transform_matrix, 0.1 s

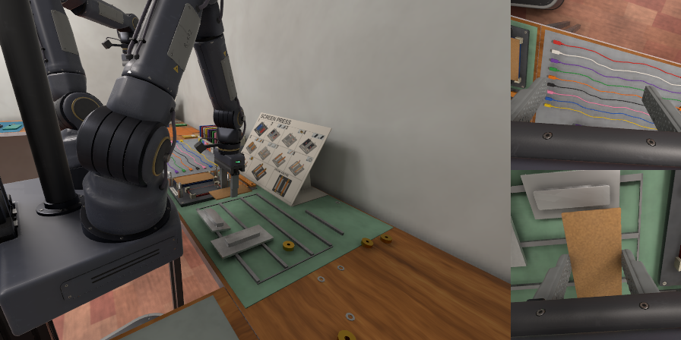R 367 -83 85, 0 0 -100, 18 98 0, 57. L 321 482 365, 0 0 -100, 0 100 0, 110. Base. Camera -60 -624 408, 66 66 -35, 72 -69 4
right matrix: -0.984 0.179 0.000 0.367 0.179 0.984 -0.004 -0.083 -0.001 -0.004 -1.000 0.085; gripper: 0.057
left matrix: -1.000 0.000 -0.002 0.321 0.000 1.000 0.000 0.482 0.002 0.000 -1.000 0.365; gripper: 0.110
base: 0.000 0.000 0.000

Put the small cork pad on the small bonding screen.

right matrix: -0.983 0.182 0.002 0.371 0.182 0.983 0.001 -0.024 -0.002 0.001 -1.000 0.088; gripper: 0.052
left matrix: -1.000 0.000 -0.001 0.321 0.000 1.000 0.000 0.482 0.001 0.000 -1.000 0.364
